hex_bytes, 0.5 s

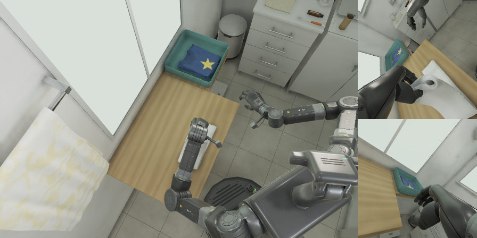R 292 1256 623, -25 88 40, -46 -47 75, 32, tips 15 23 124, 21 70 125, 4 70 125, -13 70 122, -27 73 109. L 40 1213 433, -26 96 -5, -44 -17 -88, 3, tips 15 -38 125, 21 -56 125, 4 -56 125, -13 -51 122, -28 -53 109. Base. Camera 1405, -4 92 39, 100 4 0

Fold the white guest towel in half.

800800800800800800AA880080080080080080080080080080080080080080080081A7108C774F80C825FFF800800800800800800800800800800800800800800800800800800
